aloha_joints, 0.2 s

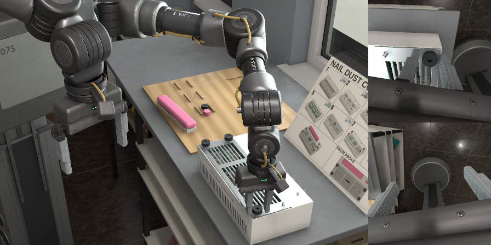R joints 149 -1 -147 96 -27 53 -173, 518 -99 434, 0 0 -100, 0 -100 0, 110. L joints 92 28 -113 76 -69 7 -73, 599 285 114, 0 0 -100, -52 -85 0, 34. Torso joints 761. Base. Camera 1195 -492 988, -62 56 -54, 68 74 -1
[1.608, 0.494, -1.970, 1.324, -1.207, 0.122, -1.276, 0.31, 2.599, -0.018, -2.559, 1.680, -0.473, 0.933, -3.011, 1.00, 0.761, 0.000, 0.000, 0.000]

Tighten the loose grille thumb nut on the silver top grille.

[1.585, 0.499, -1.923, 1.312, -1.239, 0.099, -0.783, 0.31, 2.599, -0.017, -2.559, 1.681, -0.473, 0.932, -3.011, 1.00, 0.762, 0.000, 0.000, 0.000]
